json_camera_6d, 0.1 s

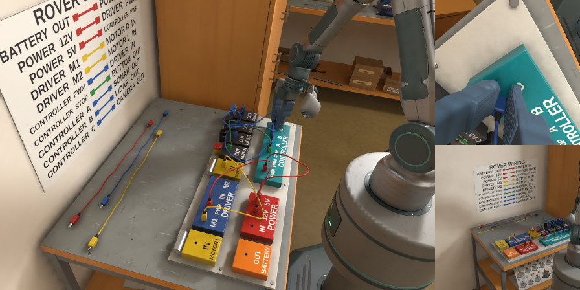R 218 -76 1153, -23 84 50, 41 55 -73, 11. Base. Camera 726, 5 -76 -65
{"arm": {"position": [0.218, -0.076, 1.153], "rotation": [0.882, -0.037, 0.469, 0.411, 0.549, -0.728], "gripper": 0.011}, "base": [0.000, 0.000, 0.000]}

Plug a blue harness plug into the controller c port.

{"arm": {"position": [0.218, -0.075, 1.153], "rotation": [0.884, -0.039, 0.466, 0.409, 0.545, -0.732], "gripper": 0.026}, "base": [0.000, 0.000, 0.000]}
